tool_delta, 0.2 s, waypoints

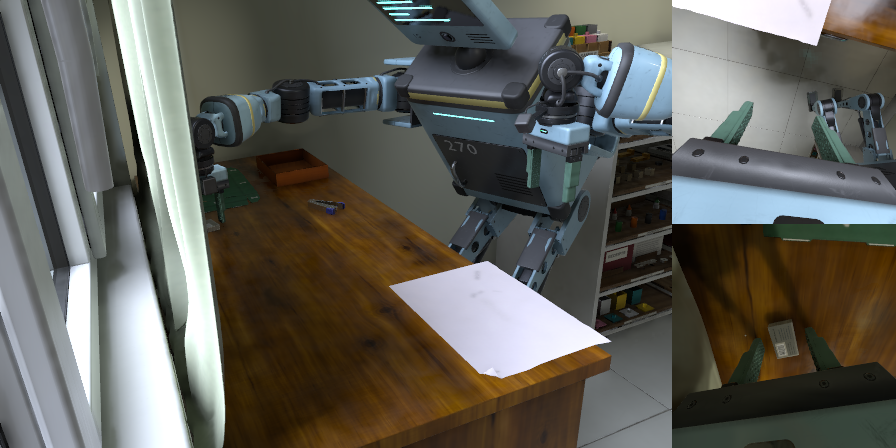R -327 474 1208, 0 100 0, 80 0 60, 56. L 364 350 956, 0 100 0, -37 0 93, 80. Base. Camera 492, -2 38 92, 100 6 0

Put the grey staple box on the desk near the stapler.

R500500500500500500480 L500500500 B500500500
